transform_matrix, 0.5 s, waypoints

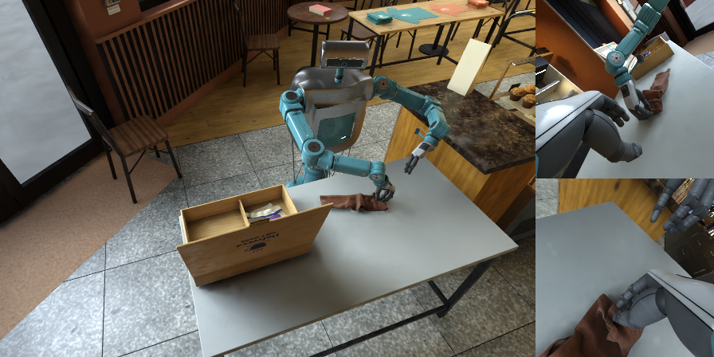R 546 54 21, -2 -15 -99, 12 98 -16, 6, tips 15 36 125, 21 56 126, 4 57 126. L 507 208 132, 14 -27 -95, -45 84 -31, 45, tips 15 -17 124, 21 -77 125, 4 -77 125. Base. Camera 1339 -750 1162, -68 21 -70, 31 95 -2
right matrix: -0.993 0.120 -0.016 0.546 0.121 0.981 -0.155 0.054 -0.003 -0.155 -0.988 0.021; gripper: 0.006; thumb: 0.015 0.036 0.125; index: 0.021 0.056 0.126; middle: 0.004 0.057 0.126
left matrix: -0.883 -0.447 0.144 0.507 -0.470 0.839 -0.273 0.208 0.001 -0.309 -0.951 0.132; gripper: 0.045; thumb: 0.015 -0.017 0.124; index: 0.021 -0.077 0.125; middle: 0.004 -0.077 0.125
base: 0.000 0.000 0.000

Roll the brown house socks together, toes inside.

right matrix: -0.993 0.121 0.001 0.546 0.121 0.993 -0.018 0.049 -0.003 -0.018 -1.000 0.021; gripper: 0.000; thumb: 0.015 0.044 0.124; index: 0.021 0.048 0.125; middle: 0.004 0.049 0.125
left matrix: -0.883 -0.447 0.144 0.508 -0.470 0.840 -0.273 0.208 0.001 -0.308 -0.951 0.133; thumb: 0.015 -0.016 0.124
